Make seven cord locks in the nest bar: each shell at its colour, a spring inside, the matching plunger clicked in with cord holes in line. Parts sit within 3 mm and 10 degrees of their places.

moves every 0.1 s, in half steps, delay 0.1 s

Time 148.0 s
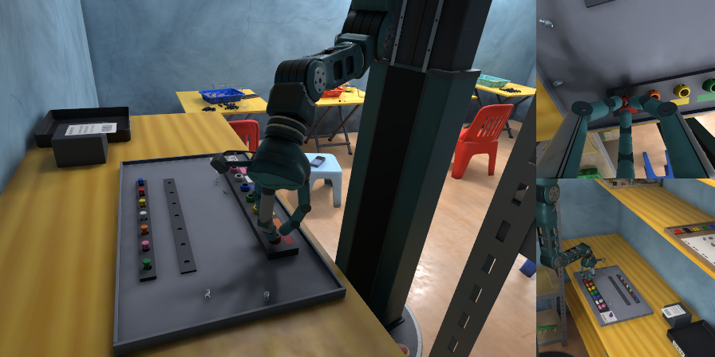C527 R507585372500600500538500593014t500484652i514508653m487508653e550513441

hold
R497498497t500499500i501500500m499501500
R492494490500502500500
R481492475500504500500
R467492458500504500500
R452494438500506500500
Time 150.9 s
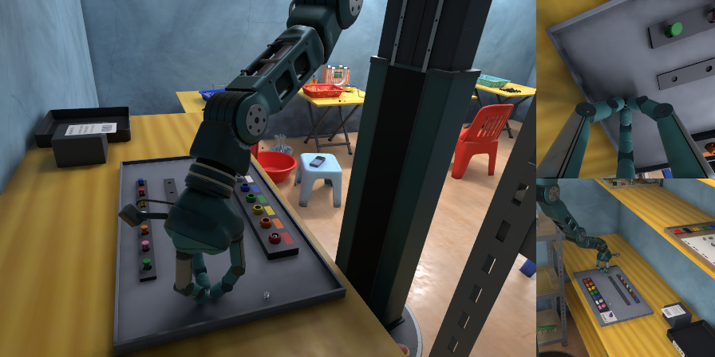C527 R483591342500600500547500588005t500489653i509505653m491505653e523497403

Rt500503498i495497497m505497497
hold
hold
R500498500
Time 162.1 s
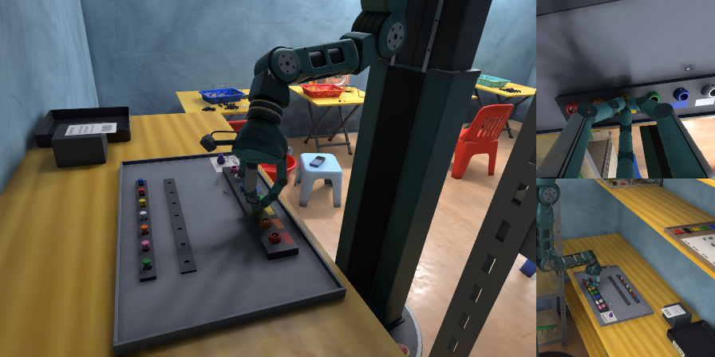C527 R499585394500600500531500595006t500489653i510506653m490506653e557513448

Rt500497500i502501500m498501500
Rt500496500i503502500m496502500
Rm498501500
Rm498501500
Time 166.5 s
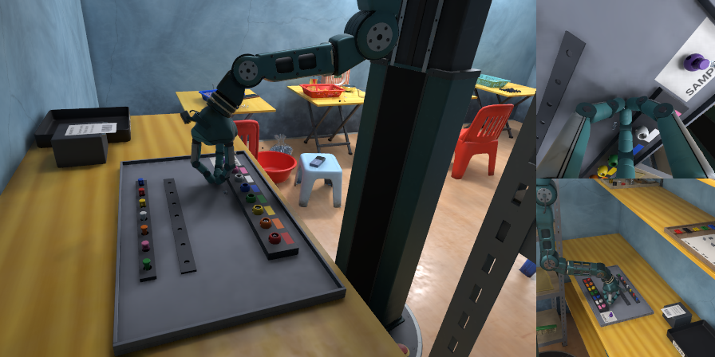C527 R474591427500600500591500540003t500490652i509505652m492505652e553513444

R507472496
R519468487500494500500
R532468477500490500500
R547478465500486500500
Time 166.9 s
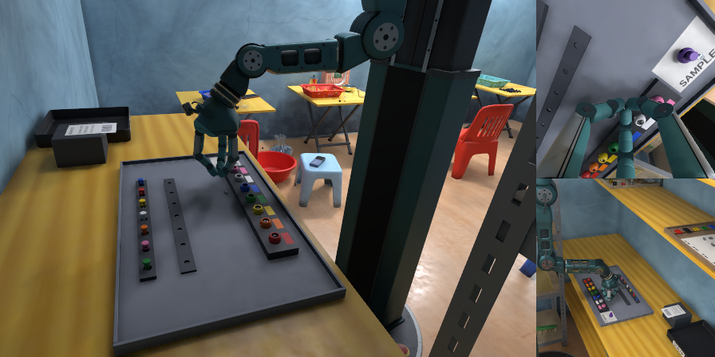C527 R478584425500600500590500544003t500490652i509505652m492505652e558513445

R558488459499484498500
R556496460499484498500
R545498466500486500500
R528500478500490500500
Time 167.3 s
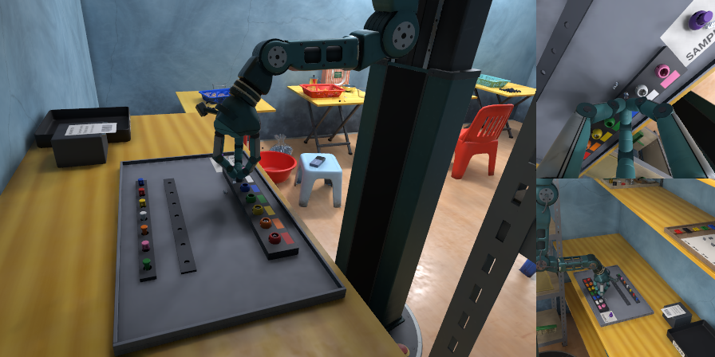C527 R489582416500600501584500554000t500491651i508504651m493504652e565512449

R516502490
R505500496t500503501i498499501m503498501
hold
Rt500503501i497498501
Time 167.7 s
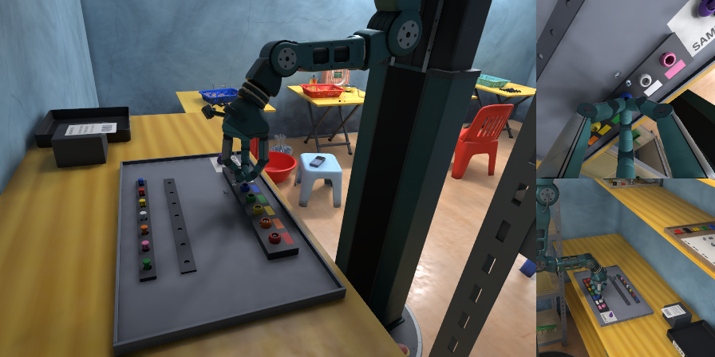C527 R491582415500600501583500555000t500492653i508505653m493504653e566512450

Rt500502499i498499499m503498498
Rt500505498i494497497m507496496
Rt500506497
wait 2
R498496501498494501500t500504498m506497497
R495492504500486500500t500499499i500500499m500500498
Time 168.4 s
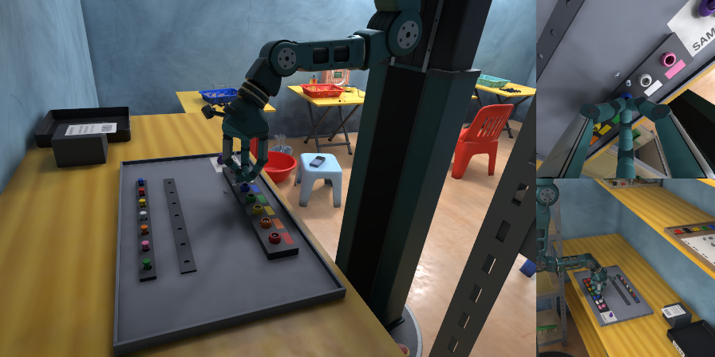C527 R491582415500600500582500557000t500492653i507504653m494504653e566512449

R489490510500472500500t500493499i505503499m494503499
R482490515500456500500t500492499i507504499m492504499
R480494517500448500500t500493500i506504500
R480498517500448500500
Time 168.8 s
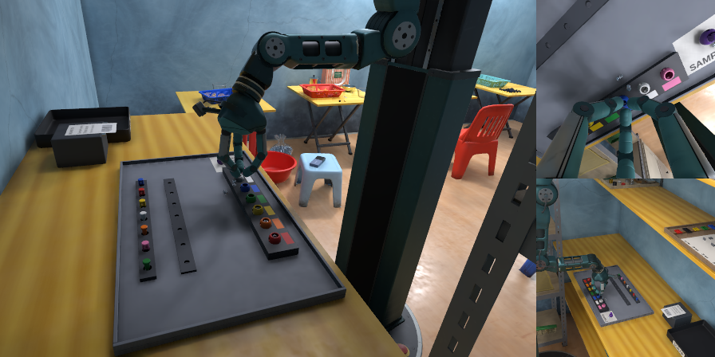C527 R488580418500600500563500578013t500485652i513507652m488507652e563513446

R485498511500464500500
R491498505500480500500
R497500503
R501500502500498500500
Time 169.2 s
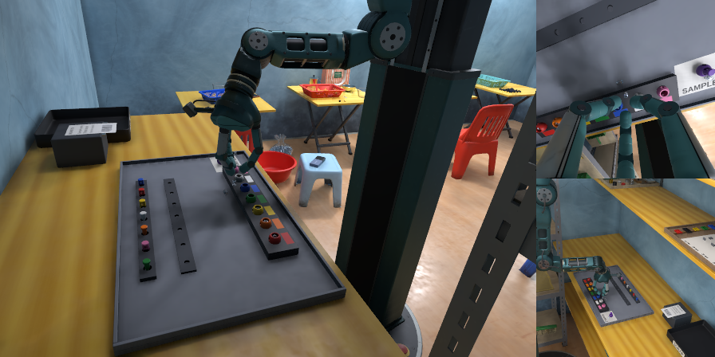C527 R486580420500600500548500588016t500483652i514508652m486508652e559513445

hold
R500500500
hold
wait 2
R498502501500496500500
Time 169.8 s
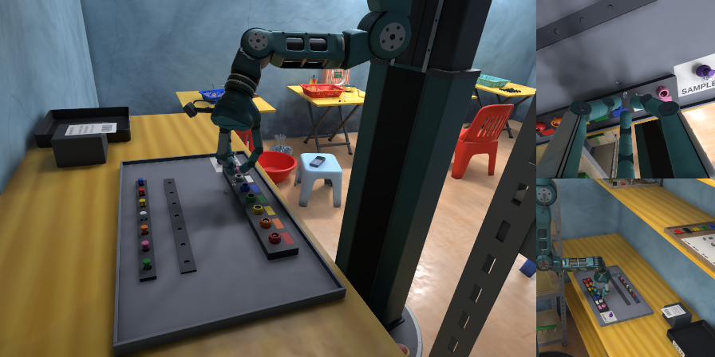C527 R486580420500600500548500588016t500483652i514508652m486508652e559513445

R496506501500494500500
R496516501500496500500
R496522501500498500500
R498526501500498500500
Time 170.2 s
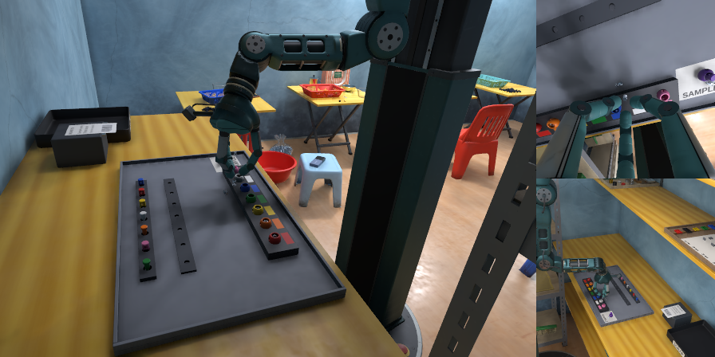C527 R485583420500600500545500589016t500483652i514508652m486508652e558513445

R500526500t500503500i498499500m502499500
R499520498t500505500i496498500m504498500
R499512498t500505500
R500506500t500505500i496498500m504497500
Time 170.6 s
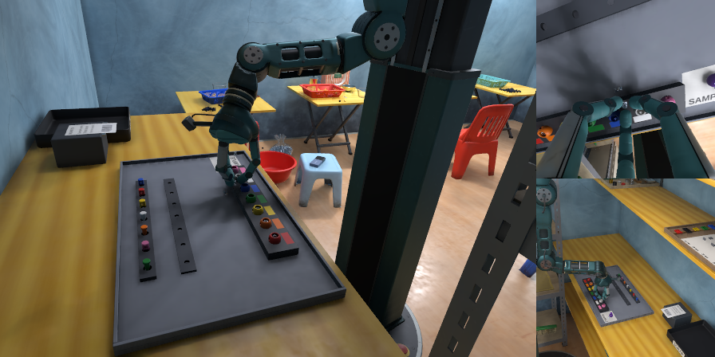C527 R485588420500600500544500590009t500488653i511507652m488507653e556513444

Rt500505500i496498500m504497500
Rt500505500i496498500m504497500
Rt500501499i499499499m501499499
Rt500503498i495497497m505497497
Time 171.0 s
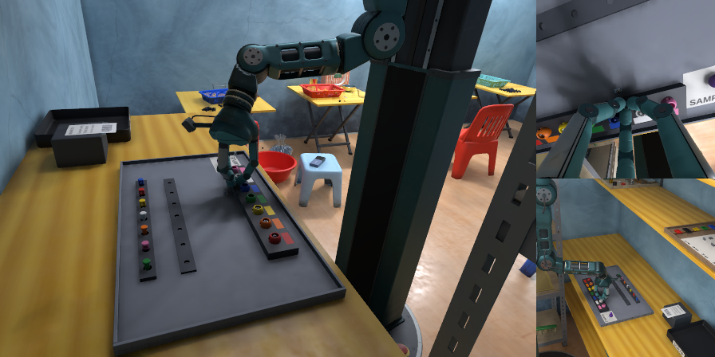C527 R485588420500600500544500590004t500491653i510506653m490506653e556513444

hold
Ri496498498
R500498500
R500494500
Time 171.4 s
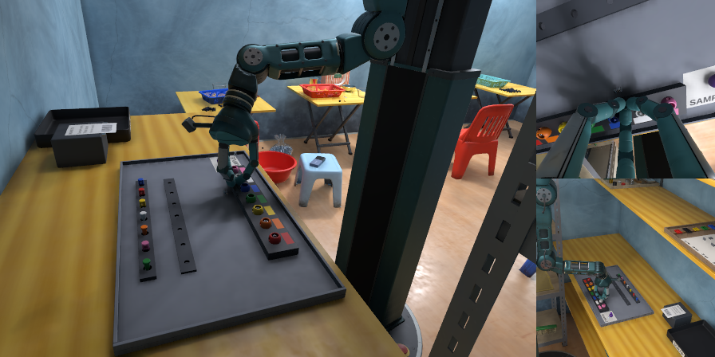C527 R485588420500600500544500590004t500490653i509505652m491505653e556513444

R502486499
R507480496
R513480489
R520482485
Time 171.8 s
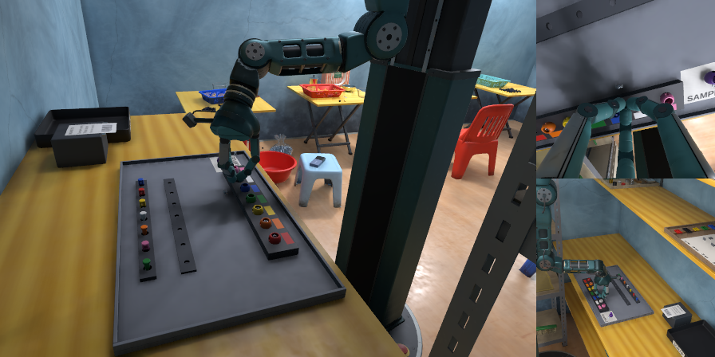C527 R487584419500600500544500590004t500490653i509505652m491505653e558513445

R523488482
R523496482
R515500487
R508500493
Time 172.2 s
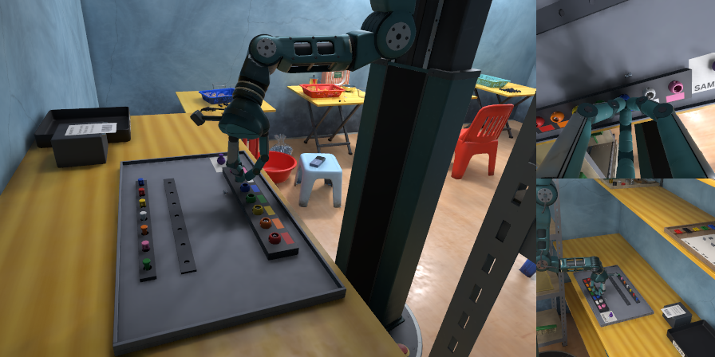C527 R491583415500600500544500590004t500490653i509505652m491505653e562513446

hold
hold
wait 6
R500502500
R500508500
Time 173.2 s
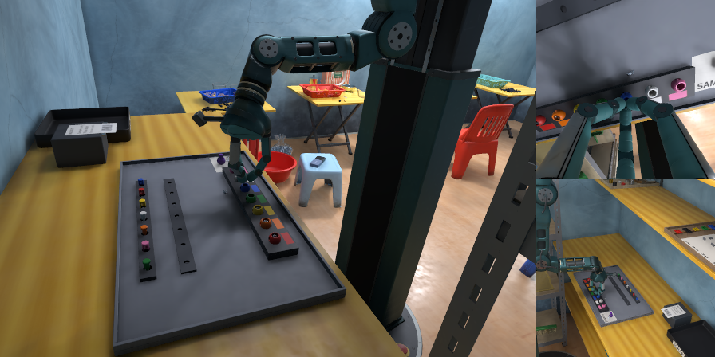C527 R491583415500600500544500590004t500490653i509505652m491505653e562513446

R500512500
R500510500
R500508500i498498498m503498498
Rt500501500i499499500m501499500
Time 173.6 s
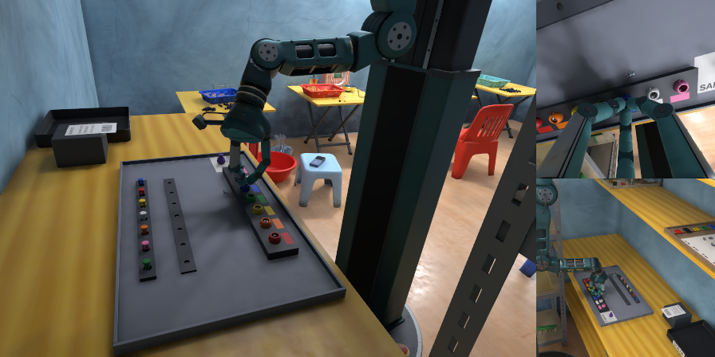C527 R491585415500600500544500590004t500490653i509505652m491505653e562513446

Rt500499500i501500500m499500500
Rt500498500i501501500m499501500
Rt500498500i502501500m498501500
Rt500497500i502501500m498501500
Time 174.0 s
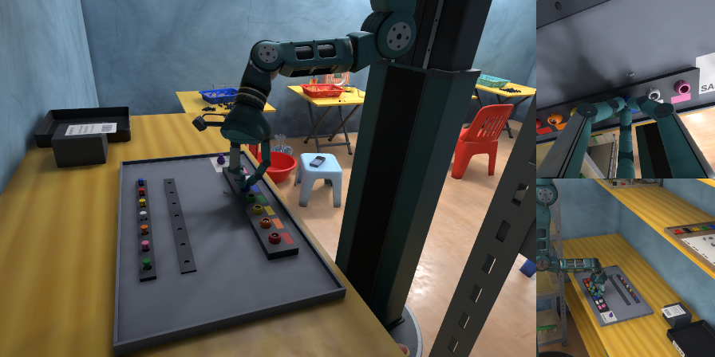C527 R491585415500600500544500590007t500489653i510506653m490506653e562513446

Rt500495500i504502500m496502500
Ri502501500
Ri502501500
Rm499500500
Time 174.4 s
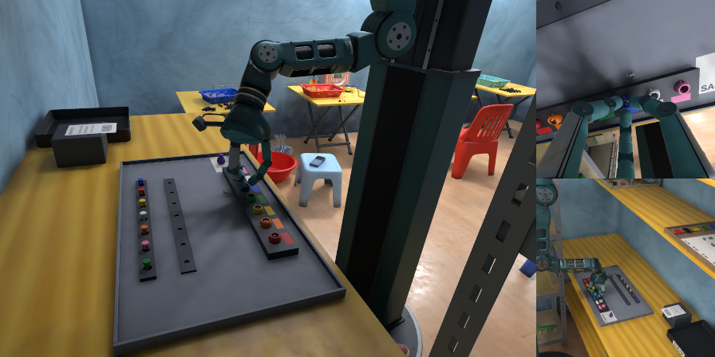C527 R491585415500600500544500590014t500484653i513508653m486508653e562513446

hold
hold
hold
hold
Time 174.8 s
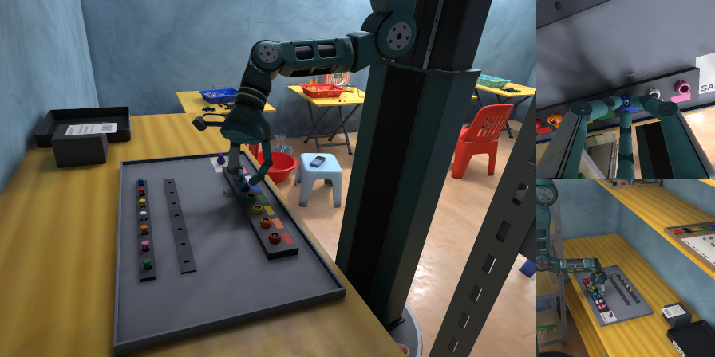C527 R491585415500600500544500590015t500484653i514508653m486508653e562513446

R500494500
R500486500
R500470500
R500460500
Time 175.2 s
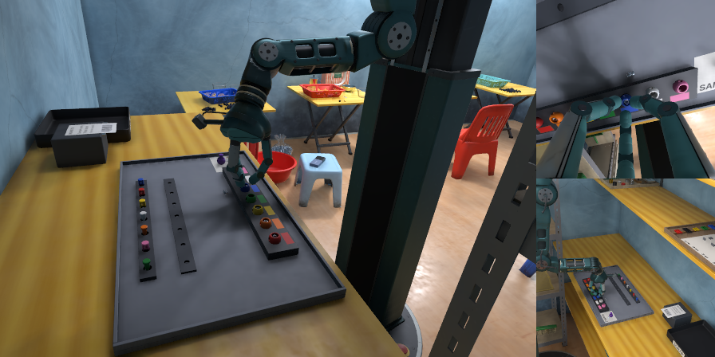C527 R491583415500600500544500590015t500484653i514508653m486508653e563513446

R500464500
R500476500
R500488500
hold
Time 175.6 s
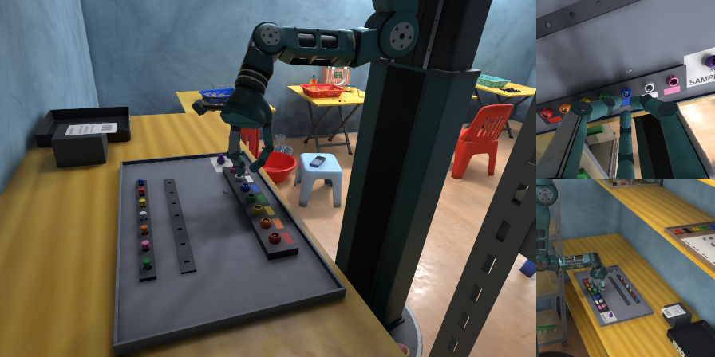C527 R491576415500600500544500590015t500484653i514508653m486508653e563513447

hold
hold
Rt500491503i509505503m492505503
Rt500468506i528516506m473516506
Rt500447503i547527503m453527503
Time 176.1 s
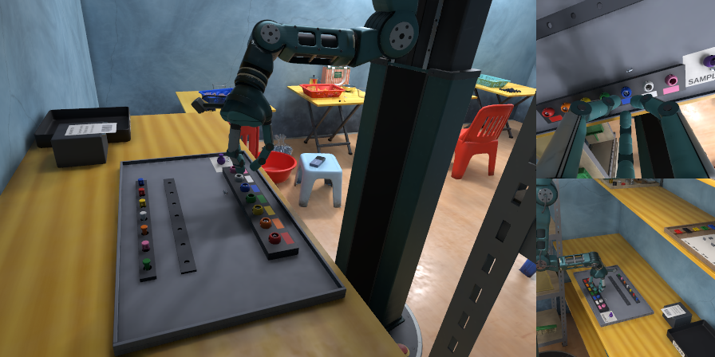C527 R491576415500600500544500590035t500473656i522513656m478513656e563513447

Rt500444497i550529497m450529497
Rt500460494i536521494m463521494
Rt500480495
hold
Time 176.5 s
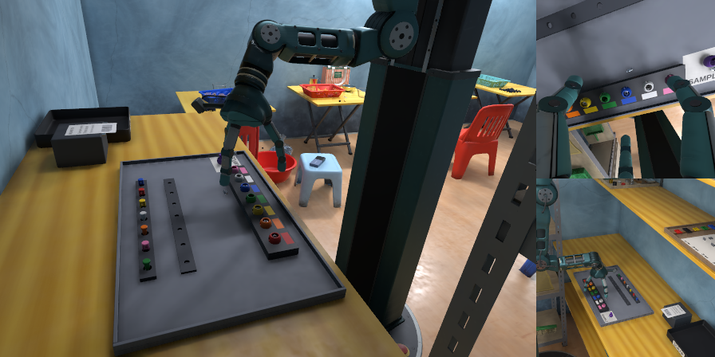C527 R491576415500600500544500590147t500417653i570541654m429541654e563513447

hold
hold
R499500503t500506500i498499500m502499500
R499500504t500514500i493496500m507496500
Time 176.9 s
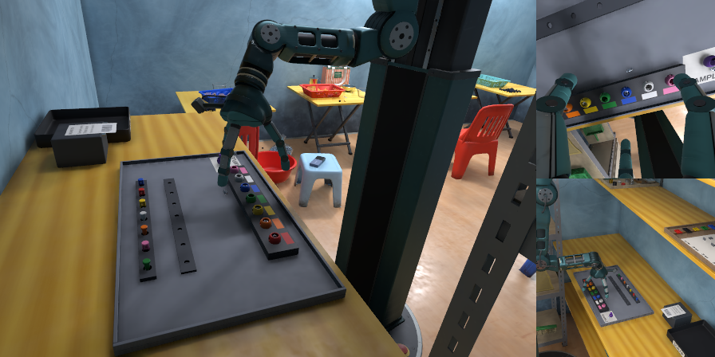C527 R491576415500600500544500590148t500416653i572542653m427542653e563513447

R499500509500502500500t500512500i490494500m510494500
R497500516t500509499i491495499m509495499
R497500522500504500500t500505499i491495499m508495499
R496500527t500505500i491495500m509495500
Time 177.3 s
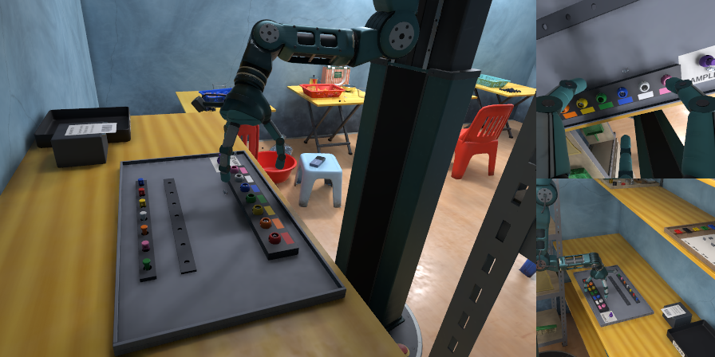C527 R491576418500600500546500589123t500430652i561535652m439535653e564513446

R495500529502504499500t500505500i490494500m510494500
R495500529502504499500t500506500i489494500m510494500
R495500529500506500500t500507500i490494500m509495500
R495500529t500508500i490494500m510494500
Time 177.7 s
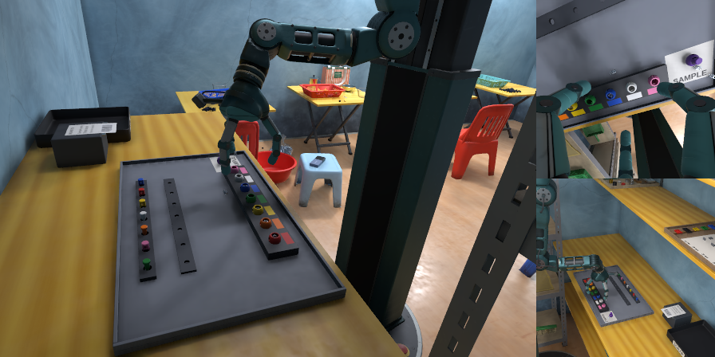C527 R490576425500600500549500587101t500437652i549528652m450529653e564513445

R495500529500504500500t500508500i490494500m510494500
R495500529500504500500t500508500i490494496m510494498
R495500529500504500500t500508500i490494491m510494492
R495500529502504499500t500508500i490494487m510494488
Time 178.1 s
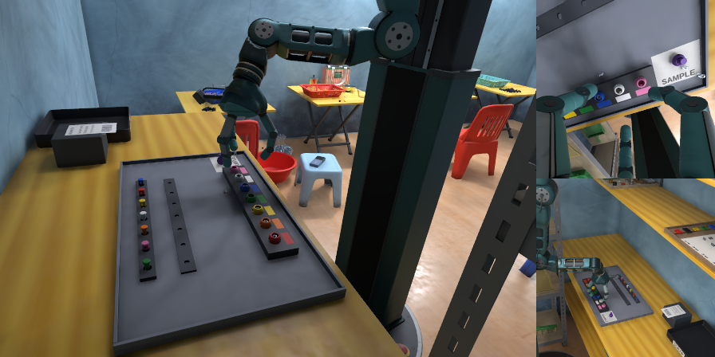C527 R489576431500600499551501586075t500447652i536521649m463522650e564513443

R495500529502506499500t500511497i490494488m511494486
R495500529t500512492i490494492m510494490
R494500527500504500500t500512489i491495496m510494495
R495500529500504500500t500512487i492495499m509495499
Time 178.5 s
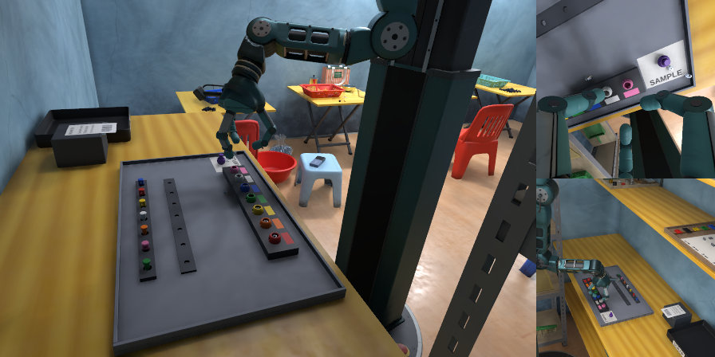C527 R487576437500600500554500584046t500462645i524514637m475514637e562513442

R497500528500504500500t500511491i490494500m510494500
R495500529500504500500t500509495i495497500m506496500
R495500529502506499500t500506498i495497499m505497499
R495500529t500505499i497498499m504498499
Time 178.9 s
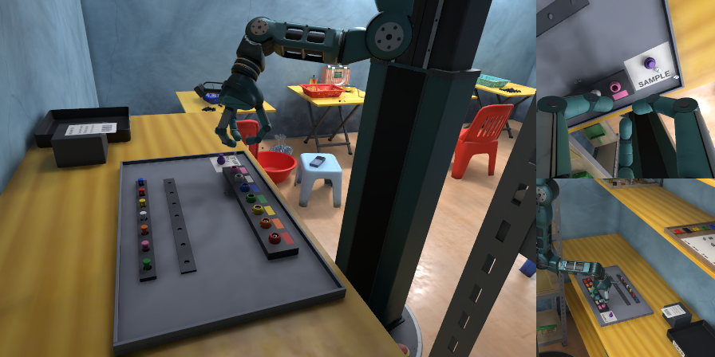C527 R487576444500600500557500582026t500473637i516509637m484509637e560513442

R495500529500504500500t500505500
R495500529500504500500t500506500i498499500m502499500
R497500528500504500500t500505500
R495500529500506500500t500505500
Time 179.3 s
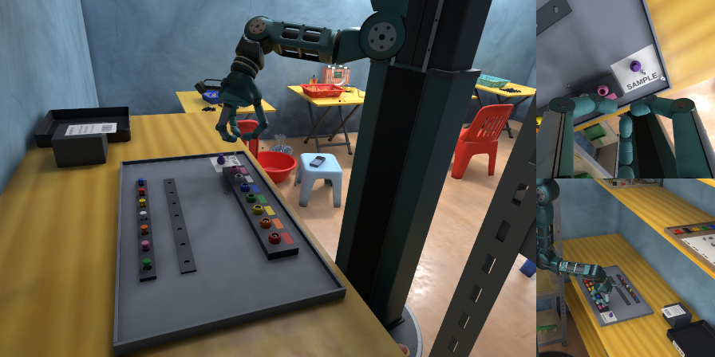C527 R486576450500600500560500580017t500480636i514508636m487508636e558513442

R494498527t500505500
R494498527502504499500t500502499i497498498m503498498
R495500529502504499500t500501500i499500500m500500501
R495502529500504500500t500501500m499500500
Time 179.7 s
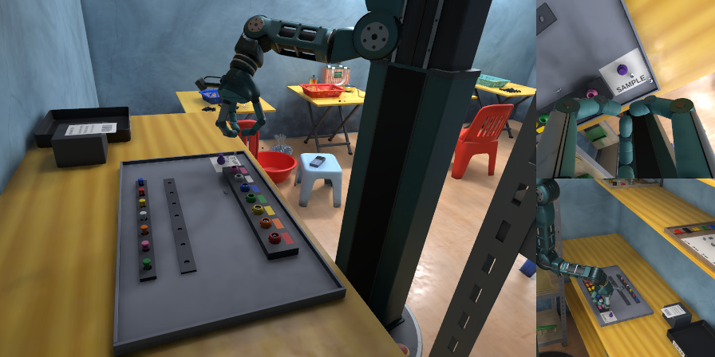C527 R484576456500600500562500578013t500484636i512507636m488507636e555513442

R495500529500504500500t500501501i501501501
R497500528500506500500
R497500528
R495500529500504500500
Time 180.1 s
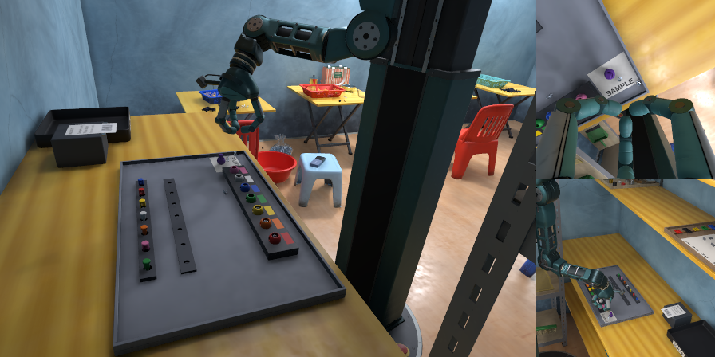C527 R484576462500600500565500576014t500484637i513507636m487508636e552513444

R494498527500504500500
R496500525502504499500
R498502518
R498506511500502500500
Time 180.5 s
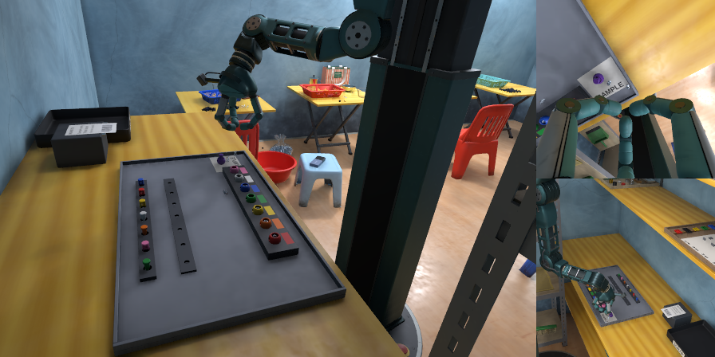C527 R483576468500600500567500574014t500484637i513507636m487508636e550513445

R499522504
R499540503
R500550500
R500552500
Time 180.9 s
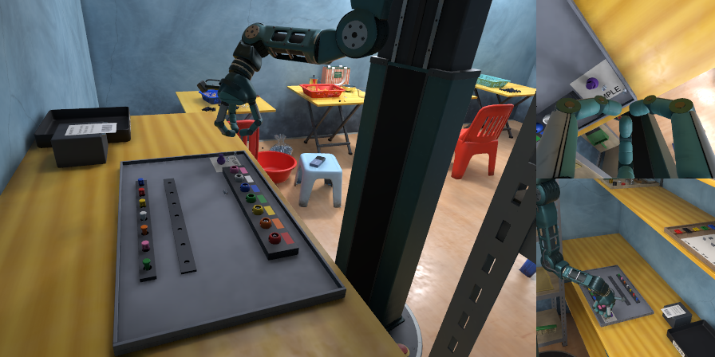C527 R482584468500600500567500574014t500484637i513507636m487508636e548513446

R500538500
R500520500
R500508500
hold
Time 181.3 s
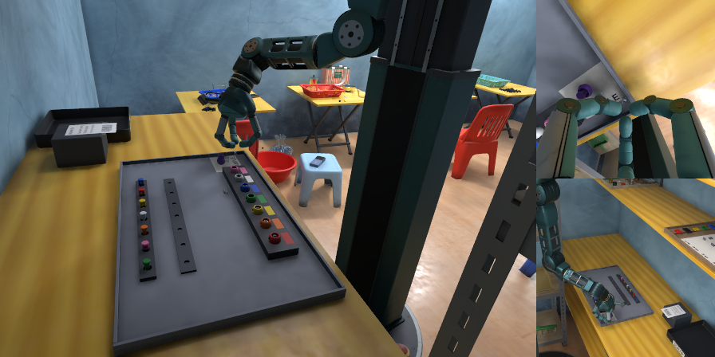C527 R482589468500600500567500574014t500484637i513507636m487508636e547513447

hold
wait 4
R497504499
R495508497
R494514500
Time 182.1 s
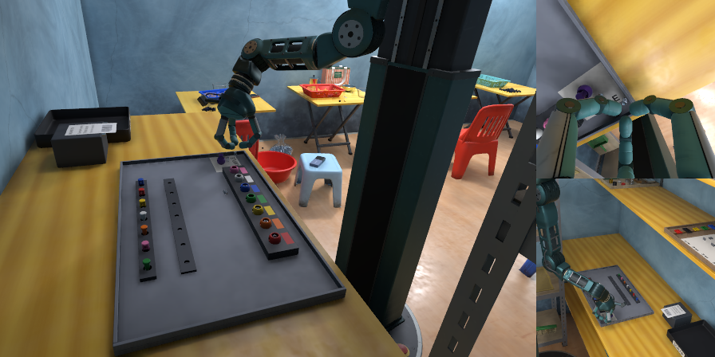C527 R482590468500600500567500574014t500484637i513507636m487508636e547513447

R497520499
R498518501
R500512500
hold
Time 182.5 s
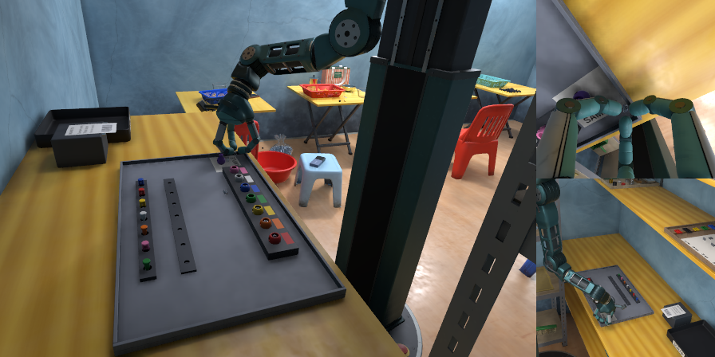C527 R481594468500600500567500574014t500484637i513507636m487508636e545513448

hold
Rt500503500i498499500m502499500
Rt500505500i496498500m504498500
Rt500505500
Rt500505500i496498500m504498500
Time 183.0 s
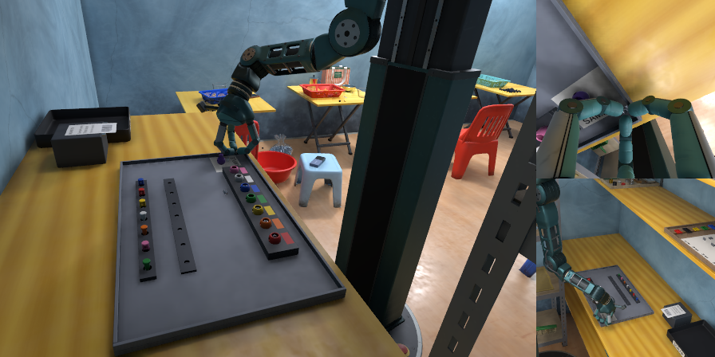C527 R481594468500600500567500574007t500489637i510506636m489506636e545513448

Rt500505500i496498500m504498500
Rt500505500i496498500m504498500
Rt500500499i499500500m501500500
R500502500t500501498i498499498m502499498
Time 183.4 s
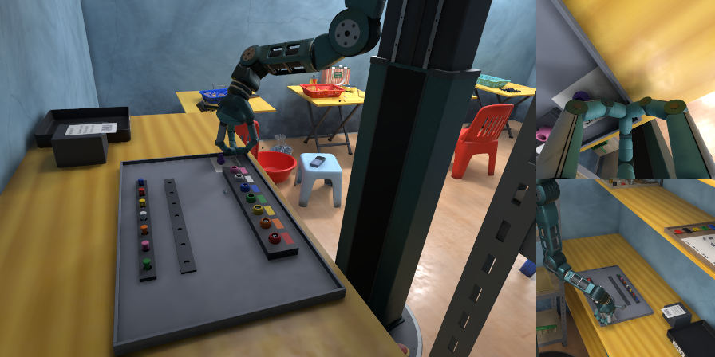C527 R481594468500600500567500574002t500492637i508505637m491505637e545513448

hold
hold
hold
R500498500
R500494500
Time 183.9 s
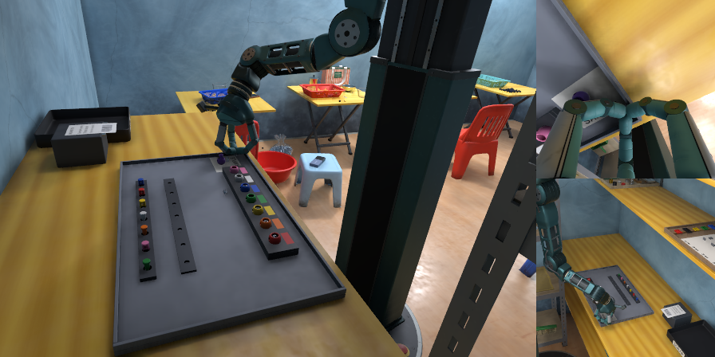C527 R481594468500600500567500574002t500492636i508505636m491505636e545513448

R499484498
R501474496
R503468484
R504468469
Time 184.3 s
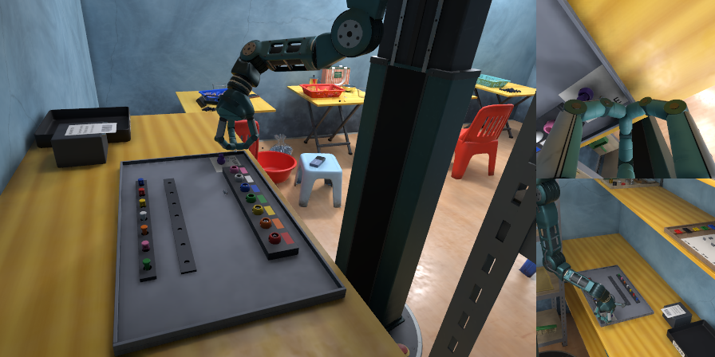C527 R482589467500600500567500574002t500492636i508505636m491505636e548513447

R509476444
R510484423
R514492403
R514498392
